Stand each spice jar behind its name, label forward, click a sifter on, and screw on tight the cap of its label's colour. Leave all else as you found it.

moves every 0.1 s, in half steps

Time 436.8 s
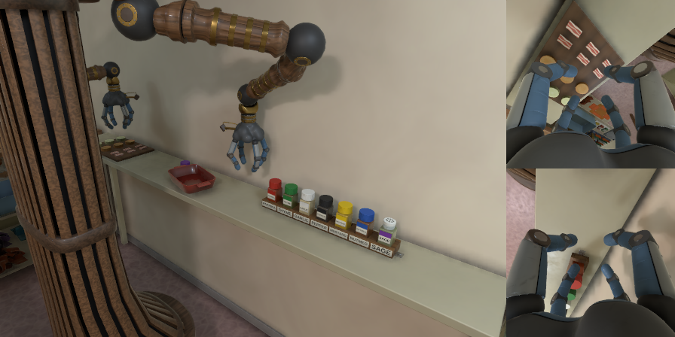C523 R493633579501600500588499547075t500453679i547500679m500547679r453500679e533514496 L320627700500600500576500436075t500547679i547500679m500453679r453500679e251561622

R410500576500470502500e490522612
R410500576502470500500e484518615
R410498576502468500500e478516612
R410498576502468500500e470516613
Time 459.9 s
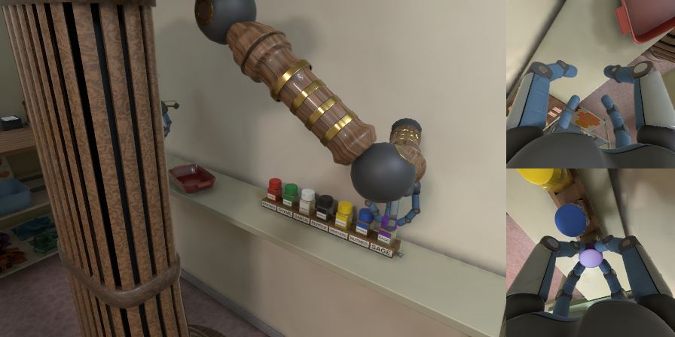C523 R607642483500600500592500460040t500472678i528496677m506531678r470505678e557563392 L383626648500600500576500435075t500547679i547500679m500453679r453500679e313560570

R498500498500536500500i478506489m491474487r523494488
Ri478510489m487474487r522490488
Ri477513489m486474487r522487489
hold
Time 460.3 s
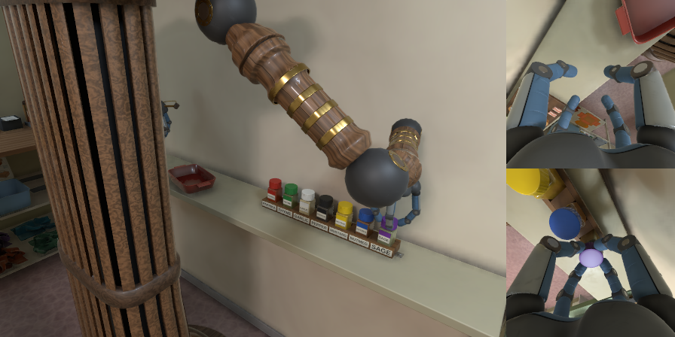C523 R607642483500600500588500453039t500472678i528494678m507531678r470506677e555566392 L383626648500600500576500435075t500547679i547500679m500453679r453500679e313560570

Rt500513494i482505492m493479491r517495492
Rt500504498i494504498m496493498r506496498
R498496500t500499500i501500500m500501500r499500500
Rt500499500r499500500
R498494498t500498499i501501499m499501499r498499499
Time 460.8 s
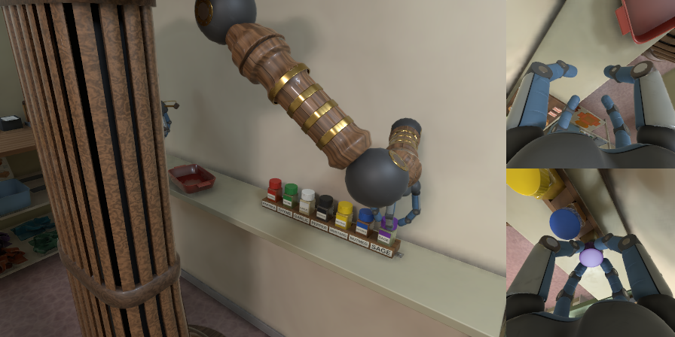C523 R607642483500600500588500452043t500470678i530493678m508533678r468507678e555566392 L383626648500600500576500435075t500547679i547500679m500453679r453500679e313560570

R498488498i502501499m499502499r498499499
R497478496t500493500i506502500m498505500r494498500
R488458484t500488501i513504501m495511501r488496501e504482482
R476436469t500488501i512504501m495510501r490495501e496476465
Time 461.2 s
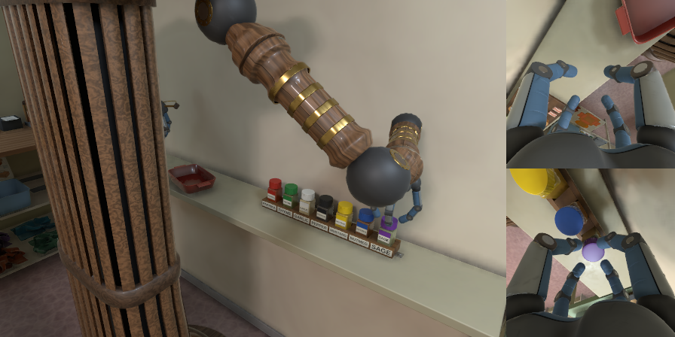C523 R605636482500600500587500451056t500463678i537496678m505538678r462505678e555564390 L383626648500600500576500435075t500547679i547500679m500453679r453500679e313560570

R458424446i508504501m495506501e477478445
R442426428m497502500e462472429
R439444426r499499500e474440418
R444466433e483426423
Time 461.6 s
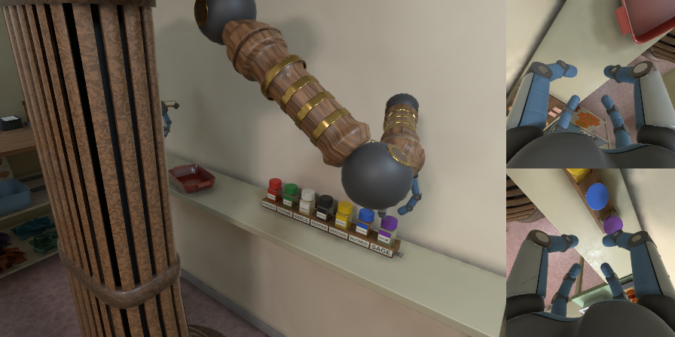C523 R594621468501600500587499451069t500455679i544499679m500544679r456501678e549555374 L383626648500600500576500435075t500547679i547500679m500453679r453500679e313560570

R463486455e494440449
R483498478e505456474
R493500491e509474491
hold
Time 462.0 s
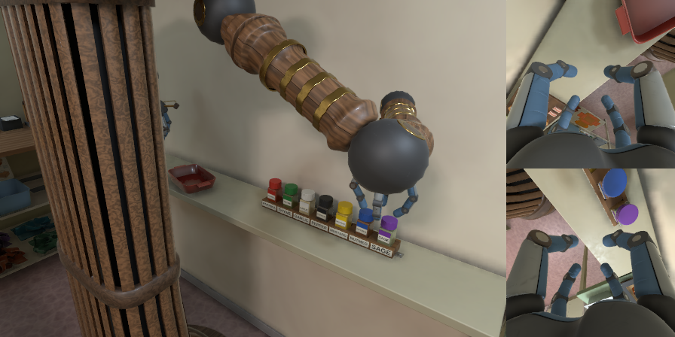C523 R589619462500600500587500451069t500455679i544499679m500544679r456501678e548545367 L383626648500600500576500435075t500547679i547500679m500453679r453500679e314560570

hold
hold
hold
hold
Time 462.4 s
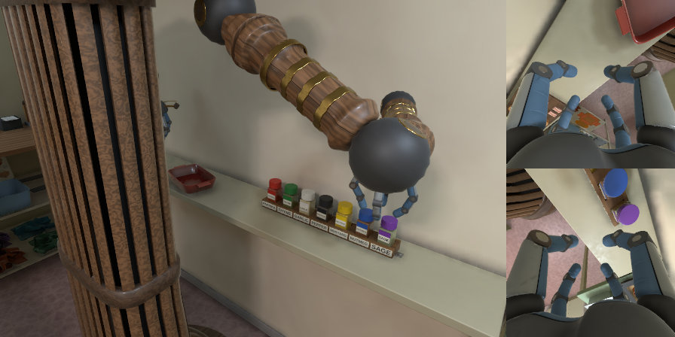C523 R589619462500600500587500451069t500455679i544499679m500544679r456501678e548545366 L383626648500600500576500435075t500547679i547500679m500453679r453500679e313560570

hold
hold
hold
hold
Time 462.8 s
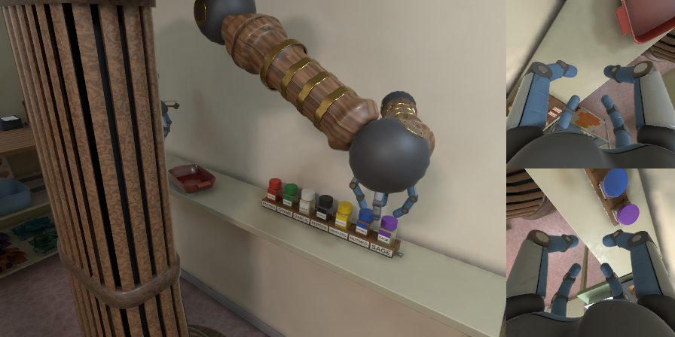C523 R589619462500600500587500451069t500455679i544499679m500544679r456501678e548545366 L383626648500600500576500435075t500547679i547500679m500453679r453500679e313560570

hold
hold
hold
hold
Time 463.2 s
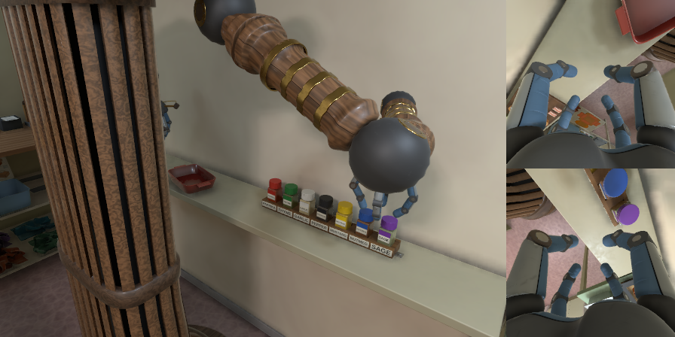C523 R589619462500600500587500451069t500455679i544499679m500544679r456501678e548545366 L383626648500600500576500435075t500547679i547500679m500453679r453500679e313560570

done
